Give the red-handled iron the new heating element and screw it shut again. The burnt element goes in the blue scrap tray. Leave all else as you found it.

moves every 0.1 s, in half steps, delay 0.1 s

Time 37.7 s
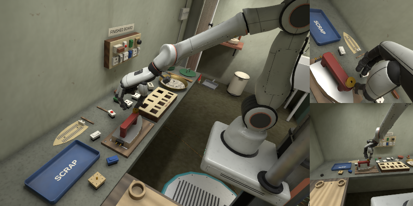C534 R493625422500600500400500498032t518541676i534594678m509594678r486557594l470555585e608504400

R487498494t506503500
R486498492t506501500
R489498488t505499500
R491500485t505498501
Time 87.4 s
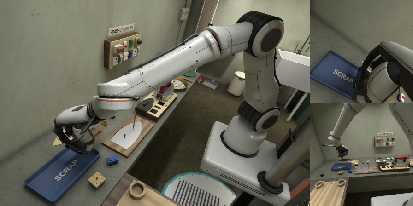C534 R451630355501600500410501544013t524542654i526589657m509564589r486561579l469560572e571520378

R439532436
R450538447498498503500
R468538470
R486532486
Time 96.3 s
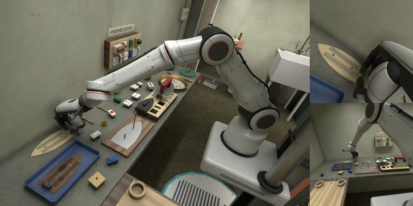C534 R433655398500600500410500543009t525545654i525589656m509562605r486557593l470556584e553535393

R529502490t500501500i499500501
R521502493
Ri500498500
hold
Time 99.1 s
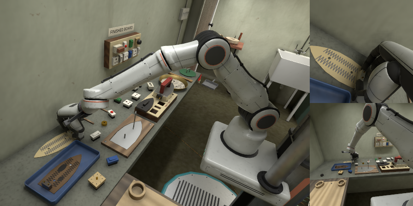C534 R433660399500600500416500554015t524540654i525591656m509562605r486557593l470556584e550538391

Rt502519492i504482491r500500496
Ri503484492m500500495r500500496l501501496
Rt502520493i503482492m500500495r500501496l501501496
Rr500501496
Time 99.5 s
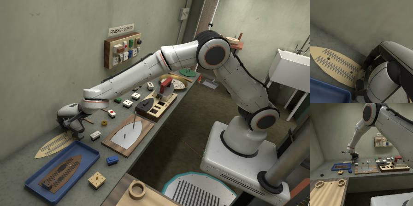C534 R433660398500600500416500554012t524542654i525589656m509561599r486557588l470556580e550538391

R502494501m500500496r500501496l500501497
R502476501t502519492m500500496r500501496l500501497
R502454501
R503426502i504481491m500501496r500501497l500501497
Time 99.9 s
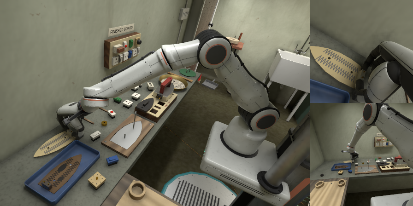C534 R432657399499600500416500555012t524542654i525589656m509561594r486558583l469558576e550537391

R504408501
R506394499500504500500m500501497r500502498l500501498
R511392499500510500500m500502498r499502498
R525400497500530500500
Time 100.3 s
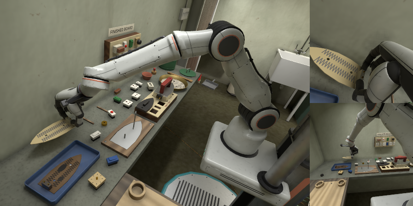C534 R433637398499600500417499556012t524542654i526589656m509562590r486559581l469559573e557530391

R541420494500552497500
R550452491500564497500
R555478492501570498500
R557496492500574497500
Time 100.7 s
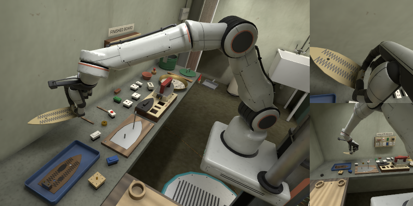C534 R443622397498600500451499587013t524542654i526589656m509564589r485560580l469559573e562525387

R556500491500574497500
R557500492501574496500
R557500492501572496500
R556502491500572497500
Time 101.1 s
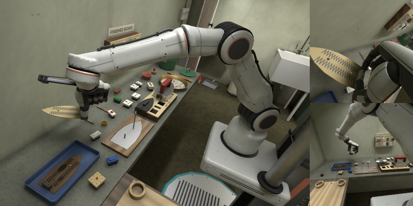C534 R453622396498600500497500600013t524542654i526589656m509564589r485560580l469559573e559529384

R557502492500574497500
R557502492500574497500
R556500494500572497500
R556500494498572496500
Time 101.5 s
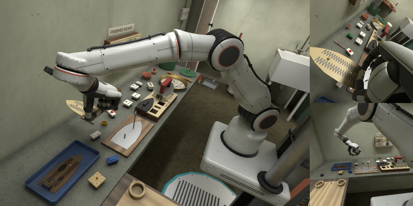C534 R465622394498600501549500587013t524542654i526589656m509564589r485560580l469559573e554534382

R556500494498574496500
R556500494498572496500
R559500493500572497500
R559500493500574497500
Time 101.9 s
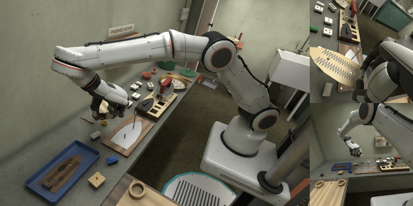C534 R476622392499600501587501550013t524542654i526589656m509564589r485560580l469559573e551537385

R558500495498574496500
R558500495497572498500
R558500495498572499500
R556498494498568499500
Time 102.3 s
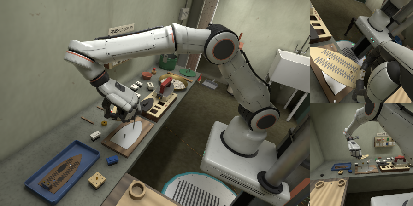C534 R488622390500600501600500497013t524542654i526589656m509564589r485560580l469559573e554533391

R551498494497562498500
R539498495498548499500
R526498500498532499500
R516498500497516500500
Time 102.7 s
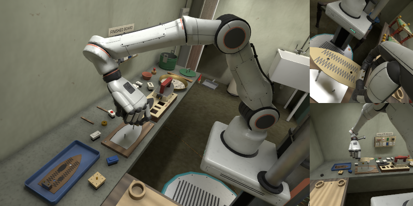C534 R497622389500600501591500458013t524542654i526589656m509564589r485560580l469559573e562525396

R508500503497506500500
R504498501
hold
hold
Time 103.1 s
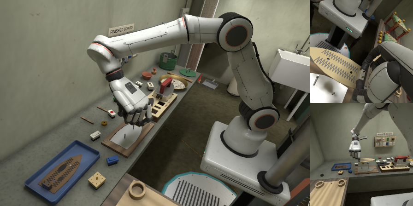C534 R498622389501600500589499454013t524542654i526589656m509564589r485560580l469559573e564524398

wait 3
R504498501
Rt503519492r500501499
hold
hold
R489500507
R473502514501500498500
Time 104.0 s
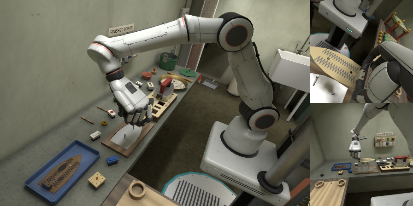C534 R498622389501600500589499454013t525542654i526589656m509564589r486561579l469559572e564524398

R464504517501502498500
R462506516500502497500
R472510513
R484518510500502500500
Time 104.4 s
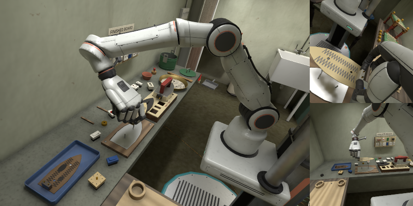C534 R491623392503600500588498453013t525542654i526589656m509564589r486561579l469559572e557530399

R493518505
R499516502
R503516500
R504514501
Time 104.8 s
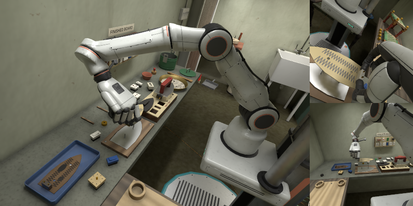C534 R488627393503600500588497452013t525542654i526589656m509564589r486561579l469559572e553534400

R503508502
R502500501
hold
hold
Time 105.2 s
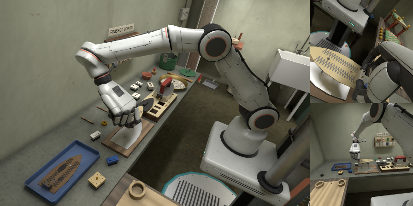C534 R488630393503600500588498452013t525542654i526589656m509564589r486561579l469559572e553534400

hold
R503516500
R502534501
R503552502
R504558501
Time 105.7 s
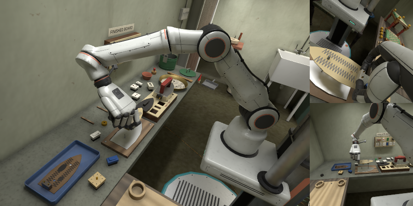C534 R488633393503600500588498452013t525542654i526589656m509564589r486561579l469559572e552535400

R504558501
R502552501
R502540501
R503532500
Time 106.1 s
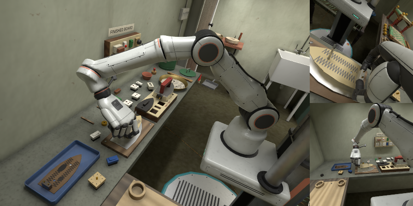C534 R488646393503600500588497452013t525542654i526589656m509564589r486561579l469559572e549540400

R502526501
R502526501
R502522501
R502516501
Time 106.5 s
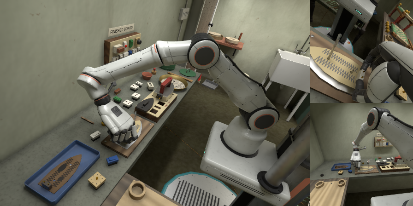C534 R488653393503600500588497452013t525542654i526589656m509564589r486561579l469559572e547543400

R504508501
hold
hold
Rt504519492
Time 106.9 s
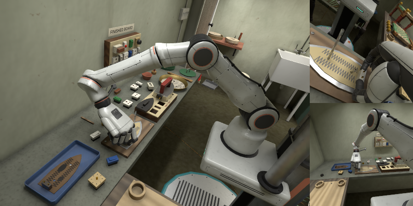C534 R488656393503600500588498452013t525542654i526589656m509564589r486561579l469559572e546543400

R502498501t503514494i501486493
Rt501505498i500495498
Rt500499500i501500500
R503496500t500499500i501501500
R503492500t500498500i501502500
R502476501t500498500i500502500
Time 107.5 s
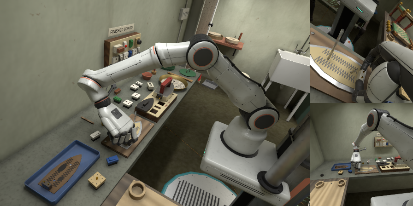C534 R488655393503600500588498452017t525540654i526591657m509564589r486561579l469559572e546543400

R502454501t499496500i499504500
R502426501i499503500
R504408501t500499500i499503500m500498507r500497504l500500503
R504396501t500501500i499501500m500499508r500497509l500499505
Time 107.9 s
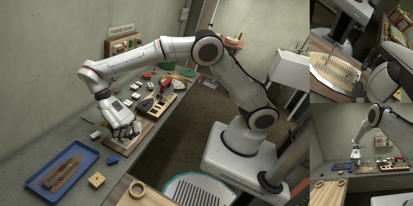C534 R488641393502600500588498452022t524536654i525595657m509563590r486560580l469559573e551537400

R503394502500498500500t500501500i499501500m500500508r500497509l502496506
R506400515497482498500m500500509r500499504l501497507
R512418530492464497500r500500503l500500504
R516454544489450494500m500499506r500501504l500501504
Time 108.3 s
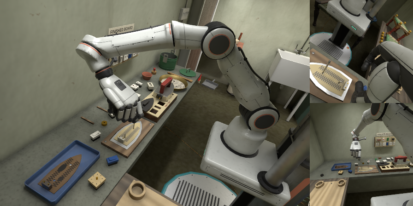C534 R489622395502600498592497461021t524537654i524596657m509562601r486557588l469556581e555532400

R520486549486442492500r500501504l501500503
R520502552485436493500r500500503
R522504556485430493500r500500502
R524502557485428493500
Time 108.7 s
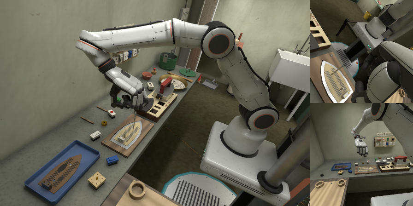C534 R492618405508599488600493505021t524537654i524596657m509562605r486557593l470556584e555532400

R522502559485428493500r500500501
R522502559485428493500
R521502557485428493500
R521502555484430495500
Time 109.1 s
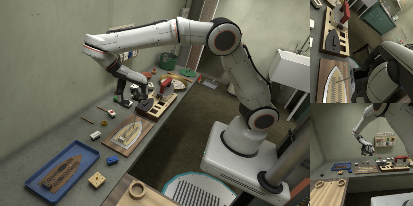C534 R497619417520596482583493556021t524537654i524596657m509562605r486557594l470556584e558529400

R522500556484428495500
R521500555491430493500
R520500552497428488500
R520502549502428484500
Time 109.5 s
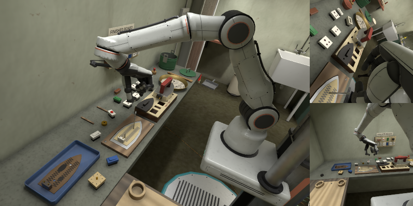C534 R502619429535593486543498590021t524537654i524596657m509562605r486557594l470556584e566522400

R518502548506430482500
R520502546508430483500
R522502546508428483500
R524502547508428483500
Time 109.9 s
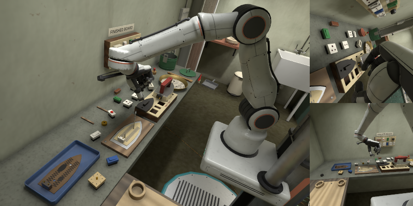C534 R506619441548587511491493599021t524537654i524596657m509562605r486557594l470556584e574516398

R524502547506428482500
R527502547505430484500
R528506548505430484500
R528524548507430485500
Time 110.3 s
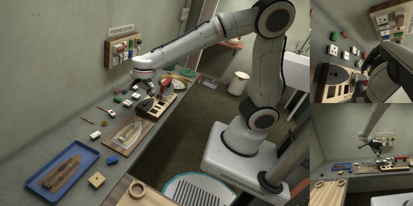C534 R511619453547579540441495581021t524537654i524596657m509562605r486557594l470556584e587509398

R526548544506432487500
R522572530503450490500
R516584515502472494500
R508576506501486498500
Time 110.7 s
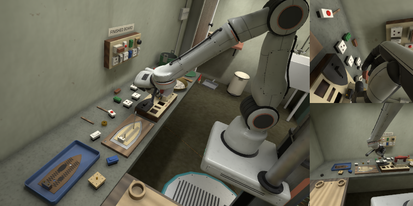C534 R515633463533573560413500549021t524537654i524596657m509562605r486557594l470556584e594507400

R503554502500494500500
R503530500
hold
R500500500
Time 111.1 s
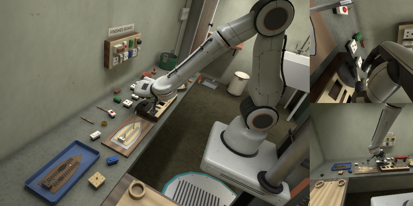C534 R515641463532573560411501546021t524537654i524596657m509562605r486557594l470556584e589509401

hold
R502500501t500502500i500498500
R502508501t500505500i500495500
R499520504499502502500i500495500
